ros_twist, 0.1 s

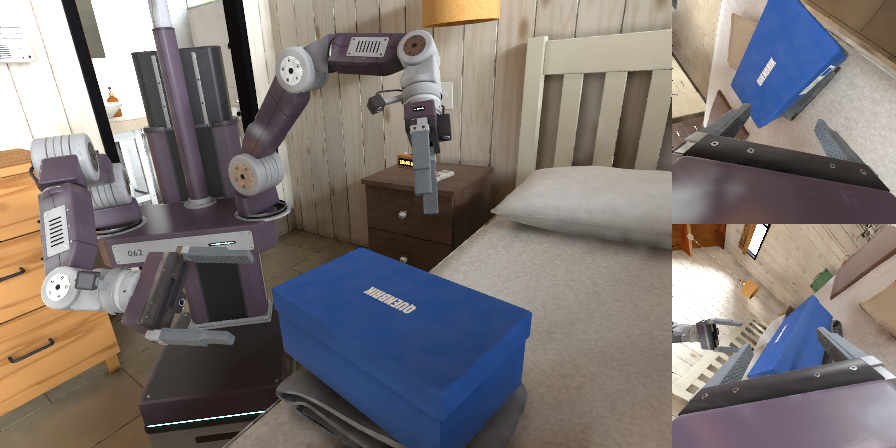R 568 195 733, 27 96 0, 79 -22 -58, 110. L 460 505 809, 56 -11 -82, -76 33 -56, 110. Camera 1081 320 1025, -93 5 -37, 9 99 -8

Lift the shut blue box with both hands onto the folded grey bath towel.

finished: true
